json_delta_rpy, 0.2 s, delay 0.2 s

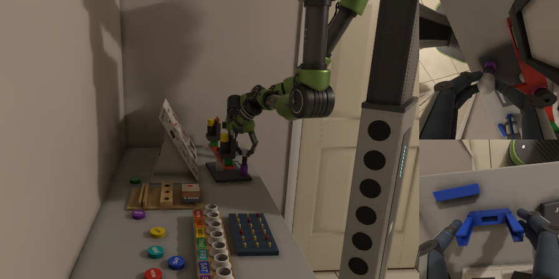R 570 -157 38, 0 0 -100, -65 76 0, 97, tips 0 -58 146, 12 56 147, -12 56 147. L 379 48 114, -5 -6 -100, 95 31 -6, 16, tips 0 15 142, 12 -19 145, -12 -17 146. Base. Camera -334 1276 578, 56 -78 -28, -81 -59 2

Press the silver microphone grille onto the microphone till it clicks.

{"right": {"position": {"x": -0.2, "y": 0.3, "z": -2.5}}, "left": {"grip": 0.00}}
